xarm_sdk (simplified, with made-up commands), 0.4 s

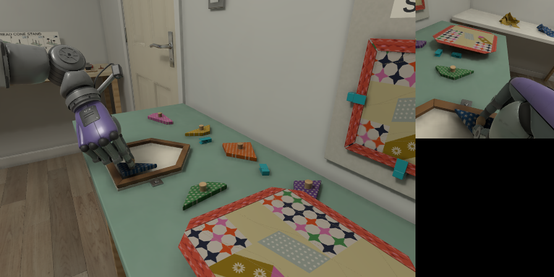R 613 114 43, 41 6 -91, 2 -100 -6, 0, tips 16 38 121, 16 64 122, 6 33 78, -8 30 70, -17 31 63. Base. Camera 619 -396 299, 29 87 -40, 95 -32 0
arm.set_servo_cartesian([612.9, 113.8, 42.7, -176.3, -24.4, -0.1])
arm.set_gripper_position(0)
arm.move_thumb(16.1, 38.0, 121.5)
arm.move_index(15.5, 63.7, 122.4)
arm.move_middle(6.3, 33.4, 77.9)
arm.move_ring(-7.6, 29.6, 70.0)
arm.move_little(-17.5, 30.9, 63.0)
base.move(0.0, 0.0, 0.0)

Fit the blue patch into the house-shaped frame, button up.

arm.set_servo_cartesian([612.7, 112.5, 33.8, -176.3, -24.4, 0.0])
arm.move_thumb(16.8, 42.8, 119.8)
arm.move_index(15.8, 60.8, 121.3)
arm.move_middle(6.2, 33.6, 77.4)
arm.move_ring(-7.6, 29.5, 69.4)
arm.move_little(-16.8, 31.1, 63.9)
base.move(0.0, 0.1, 0.0)
